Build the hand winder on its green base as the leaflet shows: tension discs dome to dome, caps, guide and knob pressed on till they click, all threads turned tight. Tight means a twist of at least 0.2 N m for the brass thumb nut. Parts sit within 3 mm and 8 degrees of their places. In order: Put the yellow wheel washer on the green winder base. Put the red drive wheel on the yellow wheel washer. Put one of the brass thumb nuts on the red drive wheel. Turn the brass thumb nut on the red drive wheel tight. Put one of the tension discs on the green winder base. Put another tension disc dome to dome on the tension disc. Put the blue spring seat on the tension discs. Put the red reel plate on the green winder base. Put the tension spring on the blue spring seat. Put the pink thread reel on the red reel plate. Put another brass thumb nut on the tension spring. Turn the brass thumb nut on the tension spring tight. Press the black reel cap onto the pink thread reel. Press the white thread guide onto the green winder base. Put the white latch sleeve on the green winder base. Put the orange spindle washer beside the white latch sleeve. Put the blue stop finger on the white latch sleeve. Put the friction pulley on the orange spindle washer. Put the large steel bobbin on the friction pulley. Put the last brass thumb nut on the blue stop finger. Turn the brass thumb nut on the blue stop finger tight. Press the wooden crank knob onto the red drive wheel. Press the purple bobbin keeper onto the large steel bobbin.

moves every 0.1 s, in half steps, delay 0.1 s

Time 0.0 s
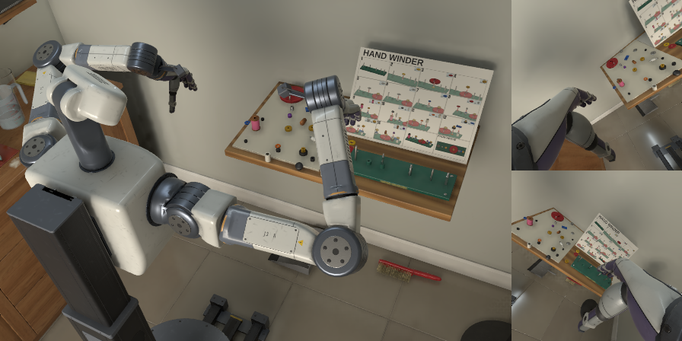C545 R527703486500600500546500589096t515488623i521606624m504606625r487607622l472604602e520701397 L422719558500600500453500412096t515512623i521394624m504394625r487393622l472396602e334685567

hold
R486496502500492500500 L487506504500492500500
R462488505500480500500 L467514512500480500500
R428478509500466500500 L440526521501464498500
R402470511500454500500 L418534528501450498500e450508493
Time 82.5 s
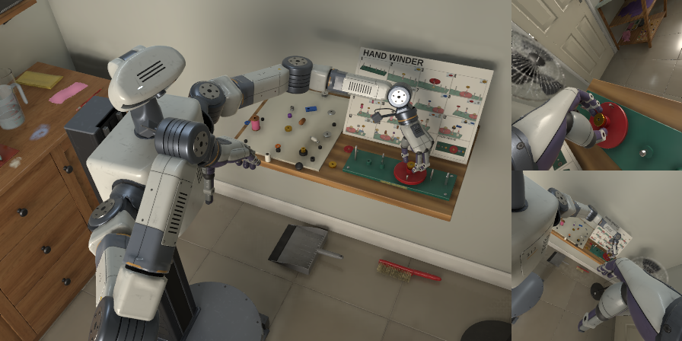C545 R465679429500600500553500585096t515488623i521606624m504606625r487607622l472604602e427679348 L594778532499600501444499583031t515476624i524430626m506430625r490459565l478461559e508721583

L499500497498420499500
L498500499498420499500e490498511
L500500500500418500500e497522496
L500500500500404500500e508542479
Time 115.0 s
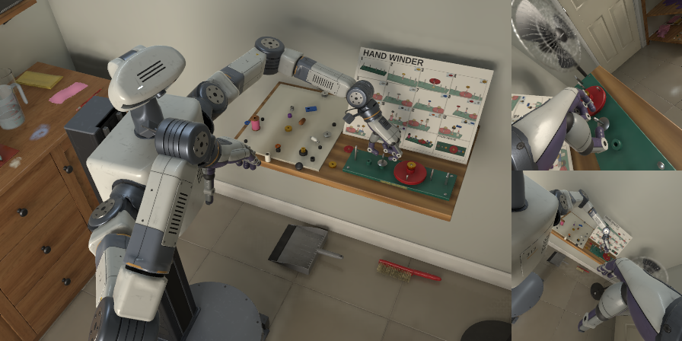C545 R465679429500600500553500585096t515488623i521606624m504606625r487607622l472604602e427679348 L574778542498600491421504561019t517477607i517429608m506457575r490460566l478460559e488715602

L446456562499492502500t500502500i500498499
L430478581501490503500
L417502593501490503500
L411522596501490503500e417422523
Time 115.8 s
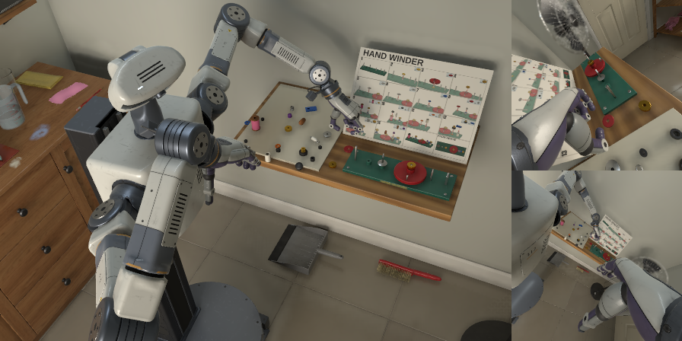C545 R465679429500600500553500585096t515488623i521606624m504606625r487607622l472604602e427679348 L545778574497600492414501551022t517479607i517427607m506457575r490460566l478460559e461690612

L442542562501492503500
L461530541
L479516523502498501500
L491506509
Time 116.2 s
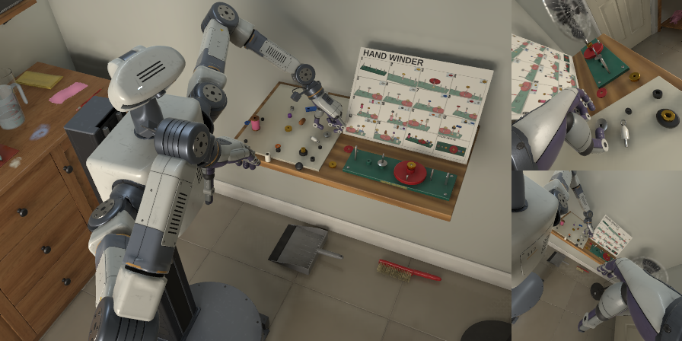C545 R465679429500600500553500585096t515488623i521606624m504606625r487607622l472604602e427679348 L535785585496600492412500547022t517479607i517427607m506457575r490460566l478460559e452689613

hold
hold
hold
L500510500
L500518500
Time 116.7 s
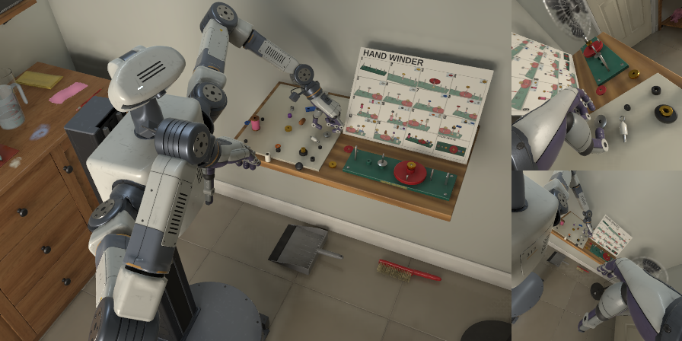C545 R465679429500600500553500585096t515488623i521606624m504606625r487607622l472604602e427679348 L534786586496600492411500546022t517479607i517427607m506457575r490460566l478460559e451689613

L500524500
L500522500
L500516500
L502510501
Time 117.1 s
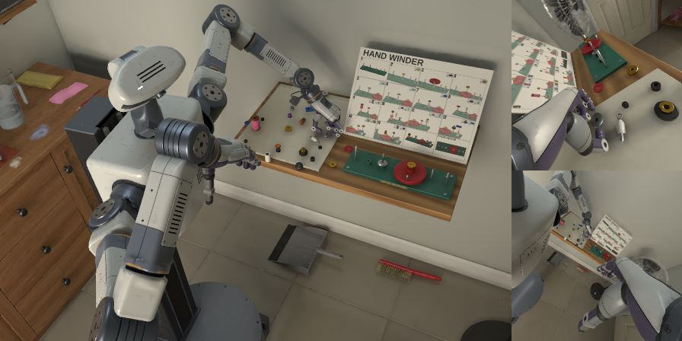C545 R465679429500600500553500585096t515488623i521606624m504606625r487607622l472604602e427679348 L534790585496600492412500547022t517479607i517427607m506457575r490460566l478460559e453691613

hold
hold
hold
Lt500495500i500505501
hold
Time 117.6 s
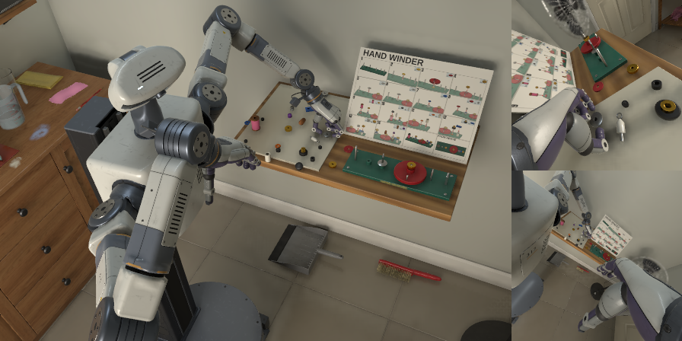C545 R465679429500600500553500585096t515488623i521606624m504606625r487607622l472604602e427679348 L534791586496600492411500546022t517479607i517427607m506457575r490460566l478460559e453692613

Li501505500
Li501506500
Li501506500
Lt500503499i500501499
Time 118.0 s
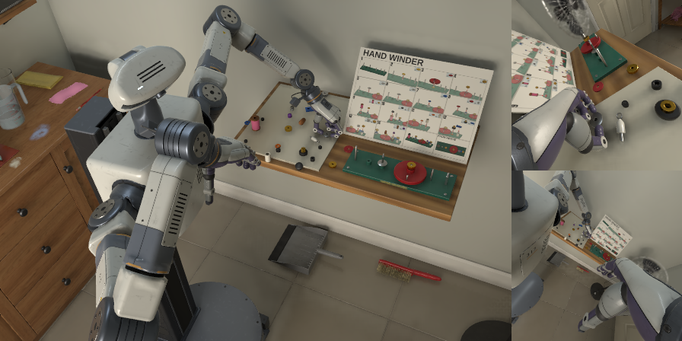C545 R465679429500600500553500585096t515488623i521606624m504606625r487607622l472604602e427679348 L534791586496600492411500546014t517474607i517433608m506457574r490460566l478460559e453692613

Lt500499499i500501498m500500499r500500499
Li500503498m500500497r500500497l501500498
Lt501497500i501504499
Lt501497499i501504499m500500497r500500497l501500497
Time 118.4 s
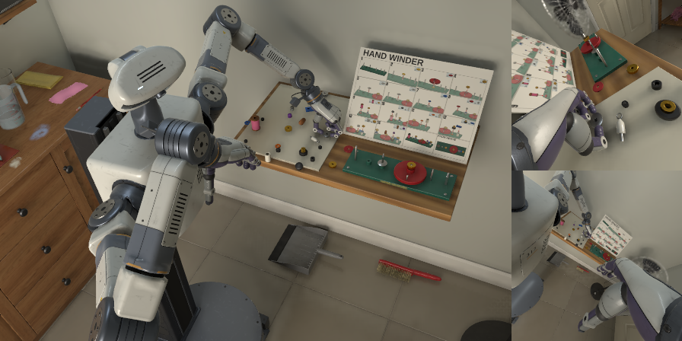C545 R465679429500600500553500585096t515488623i521606624m504606625r487607622l472604602e427679348 L534791586496600492411500547014t517474606i517434607m506457573r490460564l479460558e453692613

Li500505499m500500497r500500497
Lt500497499i500505499m500500497l500500498
Lm500500497r500499497l500500498
Lm500500497
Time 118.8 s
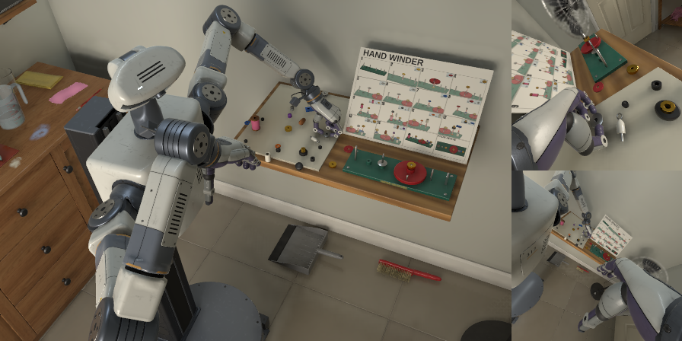C545 R465679429500600500553500585096t515488623i521606624m504606625r487607622l472604602e427679348 L534790586496600492411500546012t518473606i517435608m506457569r490460561l479460555e453692613

L500496500m500499498l500499498
L501490498
L514474485
L531460466i501505498m500500499r500499499
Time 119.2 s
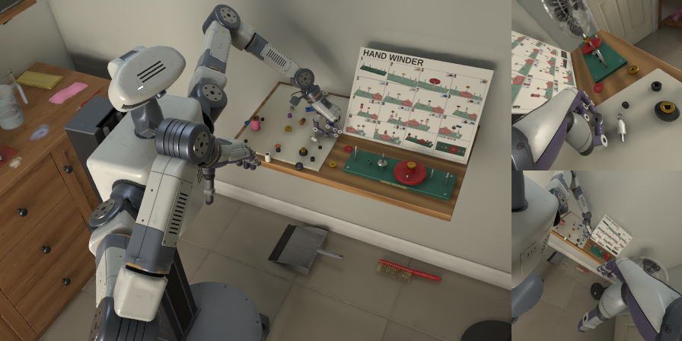C545 R465679429500600500553500585096t515488623i521606624m504606625r487607622l472604602e427679348 L534789585496600492411500546013t518473607i517435608m506456566r490459559l479459553e453691613

L550450445t499500499i501503498r500499500
L564448431499500497500m500500501l500500501
L575448422r500500501
L583450416i500503499
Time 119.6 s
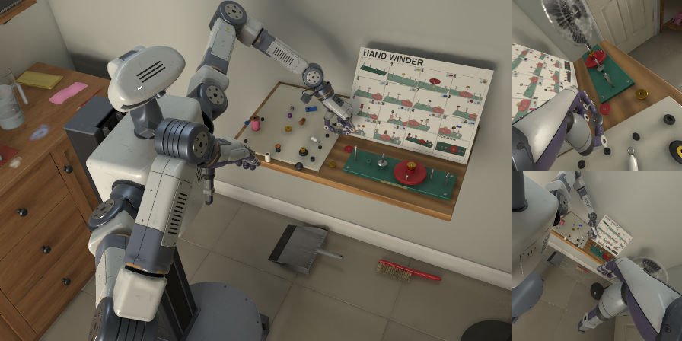C545 R465679429500600500553500585096t515488623i521606624m504606625r487607622l472604602e427679348 L545780574497600492411501546013t517474606i518435608m506456566r490458559l478459554e459688612

L587454412498498499500
L587462412497498496500
L581472415
L575484419
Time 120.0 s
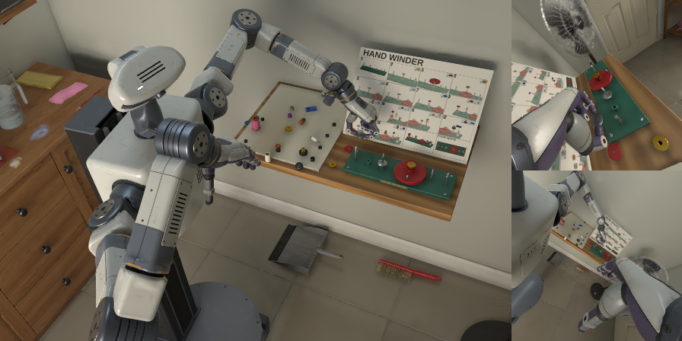C545 R465679429500600500553500585096t515488623i521606624m504606625r487607622l472604602e427679348 L561771557498600491411502546013t517474606i517435608m506456567r490458560l478459554e471695610

L562498430499500497500
L548512441
L530524459499500497500
L514528473
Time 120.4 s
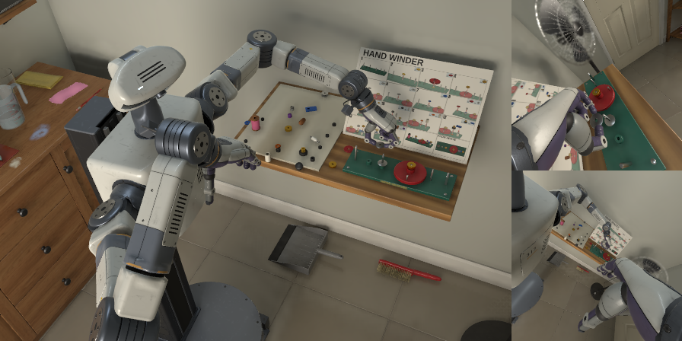C545 R465679429500600500553500585096t515488623i521606624m504606625r487607622l472604602e427679348 L573772544499600491411503546013t517474606i517435608m506456567r490458560l478459554e483710605

L504520488
hold
hold
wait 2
L501500498
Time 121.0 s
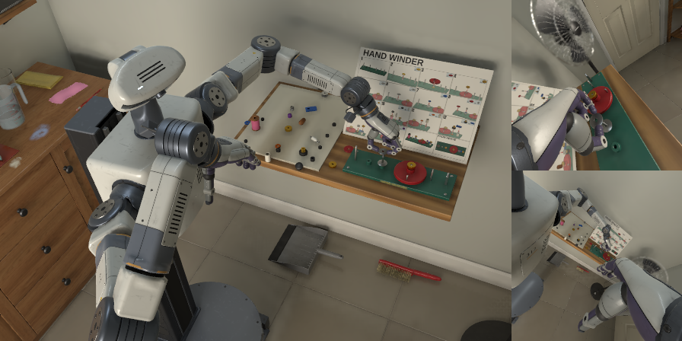C545 R465679429500600500553500585096t515488623i521606624m504606625r487607622l472604602e427679348 L574775542500600490411504546013t517474606i517435608m506456567r490458560l478459554e485715603

L504500497
L504502497
L503504499
L501506498
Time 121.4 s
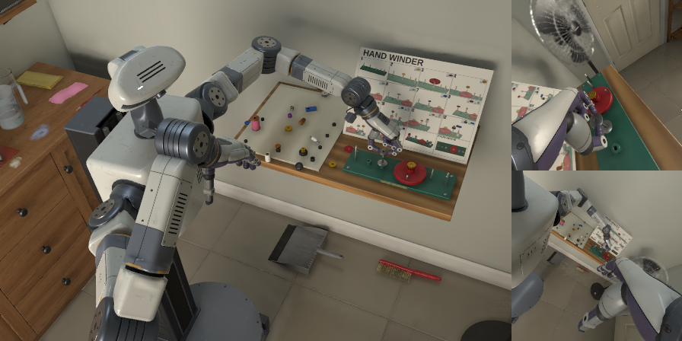C545 R465679429500600500553500585096t515488623i521606624m504606625r487607622l472604602e427679348 L574775541500600490411504546013t517474606i517435608m506456567r490458560l478459554e486715603

L500508500
L500508500
L500508500
L500508500
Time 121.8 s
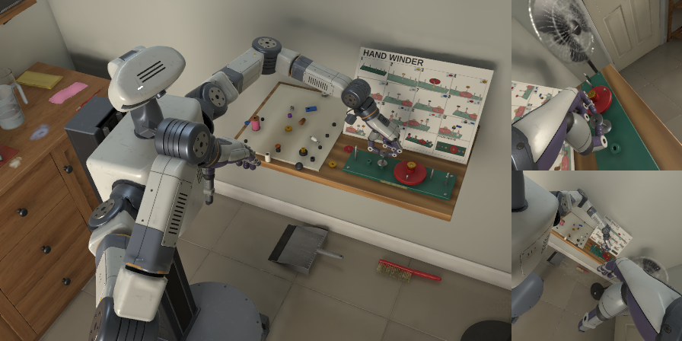C545 R465679429500600500553500585096t515488623i521606624m504606625r487607622l472604602e427679348 L574776541500600490411504546013t517474606i517435608m506456567r490458560l478459554e486716603

L500510500
L500512500
L498514499
L500514500
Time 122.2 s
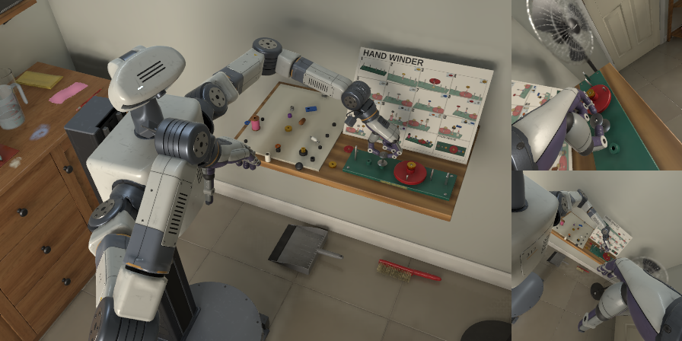C545 R465679429500600500553500585096t515488623i521606624m504606625r487607622l472604602e427679348 L574779541500600490411504546013t517474606i517435608m506456567r490458560l478459554e486716603

L500512500
L500512500
L500512500
L500514500
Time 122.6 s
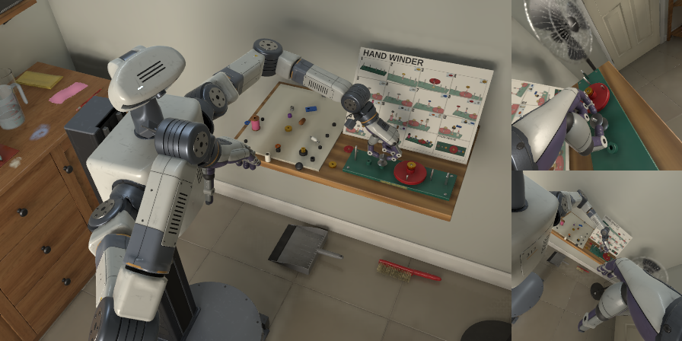C545 R465679429500600500553500585096t515488623i521606624m504606625r487607622l472604602e427679348 L574781541500600490411504546013t517474606i517435608m506456567r490458560l478459554e486717602

L500512500
L500512500
L500512500
L500512500
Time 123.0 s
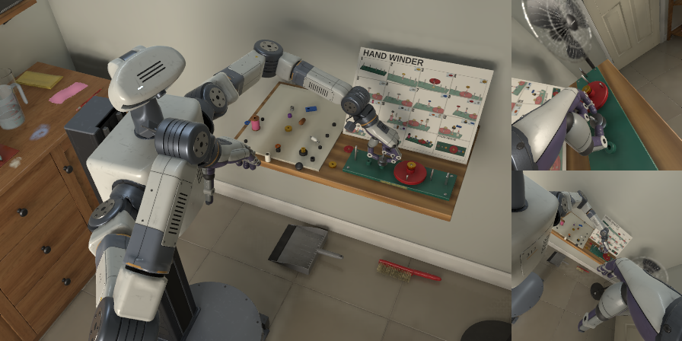C545 R465679429500600500553500585096t515488623i521606624m504606625r487607622l472604602e427679348 L574784541500600490411504546013t517474606i517435608m506456567r490458560l478459554e486718602

L500510500
L500508500i500502499
Li500501500
Lt500501500i500499500
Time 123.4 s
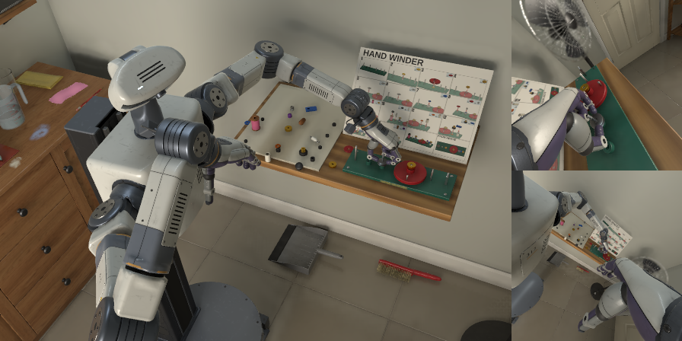C545 R465679429500600500553500585096t515488623i521606624m504606625r487607622l472604602e427679348 L574785541500600490411504546013t517474606i517435608m506456567r490458560l478459554e487719602

Lt500504501i500496500
Lt500505501
Lt500502500
hold
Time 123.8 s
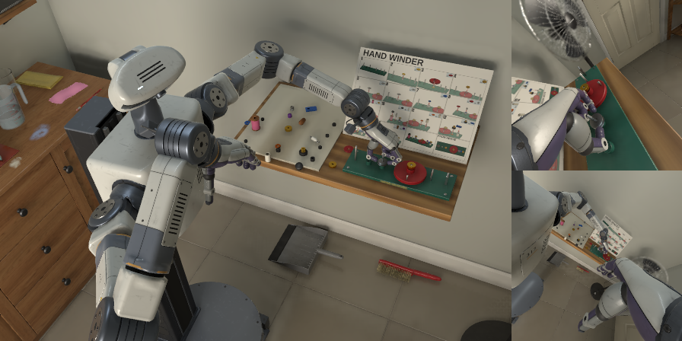C545 R465679429500600500553500585096t515488623i521606624m504606625r487607622l472604602e427679348 L574785541500600490411504546019t517478607i517432608m506456567r490458560l478459554e487719602

Li499498500m500500501r500500501l500500501
hold
Lm500500501
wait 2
L500488500
L500476500
L500456500
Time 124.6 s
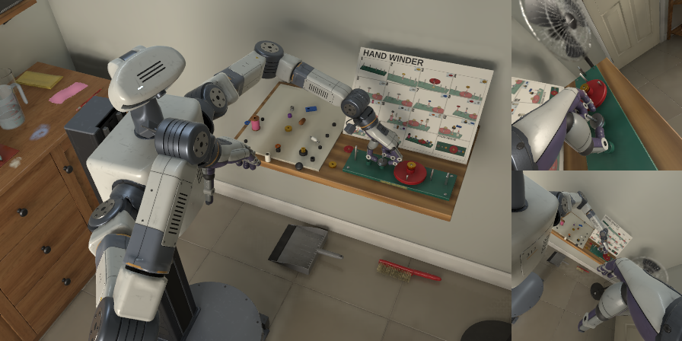C545 R465679429500600500553500585096t515488623i521606624m504606625r487607622l472604602e427679348 L574785541500600490411504546019t517477606i517429608m506456568r490458561l478459555e486719602

L495444502m500501502r500500502l500500501
L478440513499494502500m500501504r500502503l501501503
L461448525499490502500m500501504r500502503
L466468523499490502500m500500503r500501503l501501503
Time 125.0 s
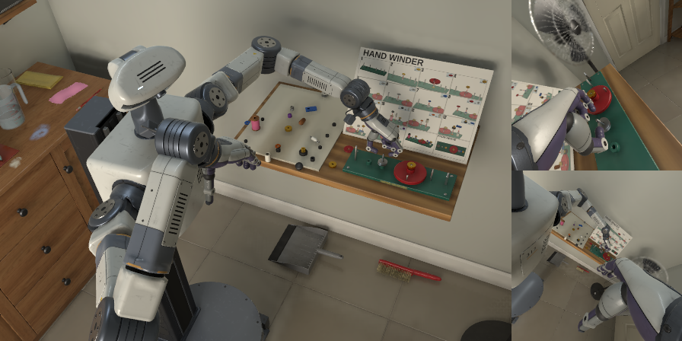C545 R465679429500600500553500585096t515488623i521606624m504606625r487607622l472604602e427679348 L572774543500600490410504544019t517477606i517429608m506457571r490459563l479460557e482710605

Lm500500502
Lr500500502
hold
Le500504500
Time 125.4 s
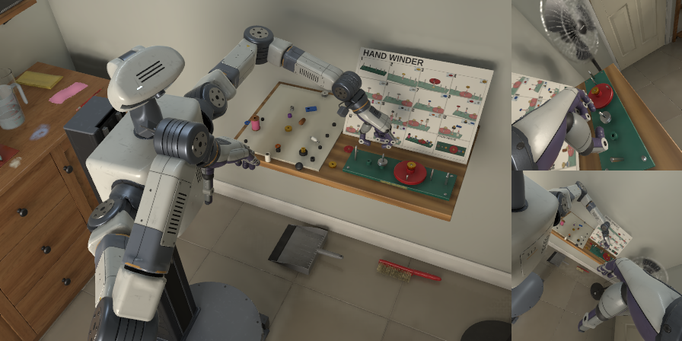C545 R465679429500600500553500585096t515488623i521606624m504606625r487607622l472604602e427679348 L568771545500599490409504541019t517477606i517429608m506457574r490460565l479461559e480708606

Le498502499
Le498502499
Le498500499
Le498502499
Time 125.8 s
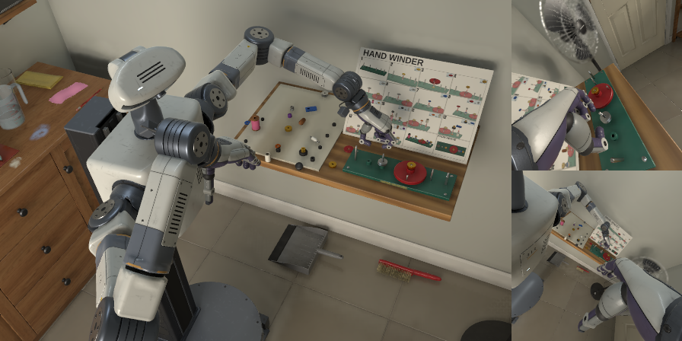C545 R465679429500600500553500585096t515488623i521606624m504606625r487607622l472604602e427679348 L568771545499599490409504541019t517477606i517429608m506457574r490460566l479461559e480708606

Re500498500 Le491544500
Le487564500
Le480584499
Le476602495
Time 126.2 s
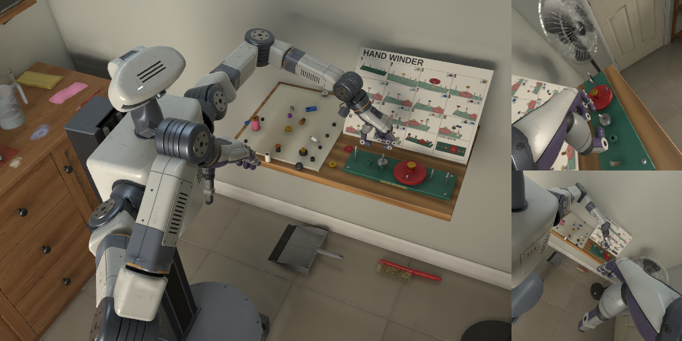C545 R465679429500600500553500585096t515488623i521606624m504606625r487607622l472604602e427679348 L569771543499599490410504542019t517477606i517429608m506457574r490460566l479461559e480715606

Le478606486
Le487596478
Le494586472
L501498498e497586465
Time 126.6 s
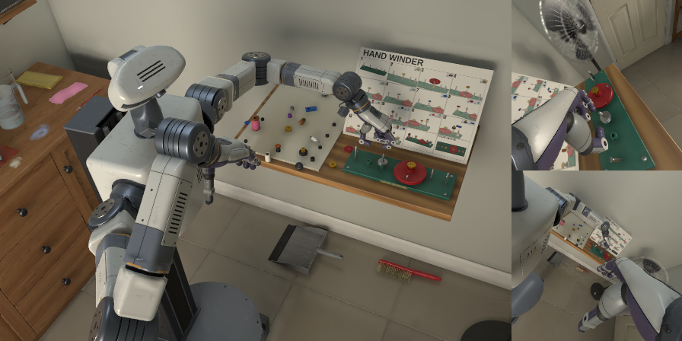C545 R465679429500600500553500585096t515488623i521606624m504606625r487607622l472604602e427679348 L568771545499599489409504541019t517477606i517429608m506457574r490460566l479461559e477730604

Le498584459
Le501582453
Le504576448
Le507574443
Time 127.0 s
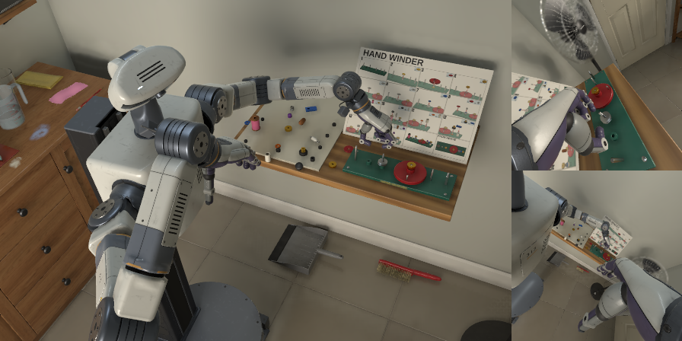C545 R465679429500600500553500585096t515488623i521606624m504606625r487607622l472604602e427679348 L569771545499599489409504541019t517477606i517429608m506457574r490460566l479461559e477747596

L500500500e507568438
Le511564434
L496498503t500499500e508554439
L467488521500490500500t500497499i500503499r500500499e480532478
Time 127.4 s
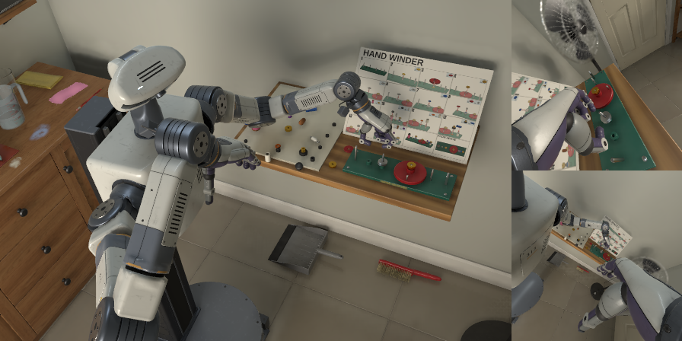C545 R465679429500600500553500585096t515488623i521606624m504606625r487607622l472604602e427679348 L568771545500599489409504541019t517477606i517429608m506457574r490460566l479461559e478761584

L433474544500480500500t500498500i500502500r499500500e444516514
L400470566499470502500i500502499e414516528
L386472575496466503500i500500501r500500501e404522517
L380480578496462503500e397528504
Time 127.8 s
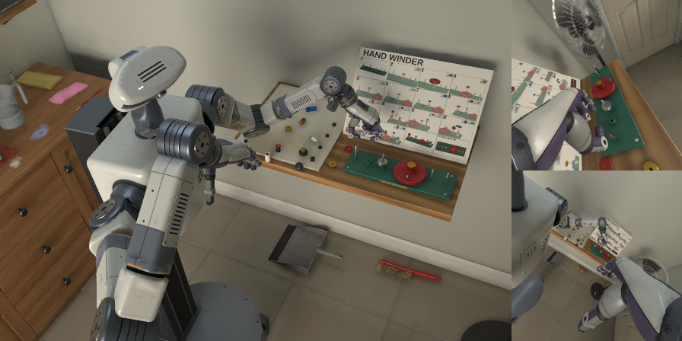C545 R465679429500600500553500585096t515488623i521606624m504606625r487607622l472604602e427679348 L555766554501599489404504527016t517475606i517431607m506457574r490460566l479461559e464768584

L379486580496460503500e396528492
L379492580498460504500e396526483
L375494583496458503500i500500499
L375498583496458503500e390514474
